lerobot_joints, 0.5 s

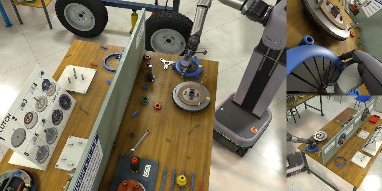R joints 144 78 -7 109 42 12 -127, 421 -342 18, 1 1 -100, 98 19 1, 31, tips 15 16 98, 13 83 105, 5 37 54, -8 35 48. Torso joints 799. Base. Camera 1463 282 1244, -46 -43 -78, -69 73 0
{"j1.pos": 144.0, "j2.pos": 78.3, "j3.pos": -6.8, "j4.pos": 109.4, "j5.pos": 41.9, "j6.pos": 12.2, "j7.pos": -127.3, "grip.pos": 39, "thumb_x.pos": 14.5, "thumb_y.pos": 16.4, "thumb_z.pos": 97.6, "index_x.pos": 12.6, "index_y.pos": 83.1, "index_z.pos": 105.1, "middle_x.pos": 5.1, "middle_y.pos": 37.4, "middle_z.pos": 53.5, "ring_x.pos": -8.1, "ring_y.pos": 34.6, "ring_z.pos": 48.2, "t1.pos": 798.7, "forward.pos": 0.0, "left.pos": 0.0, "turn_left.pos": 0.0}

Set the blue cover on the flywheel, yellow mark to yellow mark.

{"j1.pos": 156.3, "j2.pos": 69.1, "j3.pos": -18.6, "j4.pos": 113.8, "j5.pos": 45.6, "j6.pos": 10.2, "j7.pos": -123.2, "grip.pos": 20, "thumb_x.pos": 15.2, "thumb_y.pos": 37.7, "thumb_z.pos": 85.9, "index_x.pos": 15.4, "index_y.pos": 39.9, "index_z.pos": 103.3, "middle_x.pos": 5.1, "middle_y.pos": 37.8, "middle_z.pos": 52.9, "ring_x.pos": -8.1, "ring_y.pos": 35.8, "ring_z.pos": 47.1, "t1.pos": 799.3, "forward.pos": 0.0, "left.pos": 0.2, "turn_left.pos": 0.0}
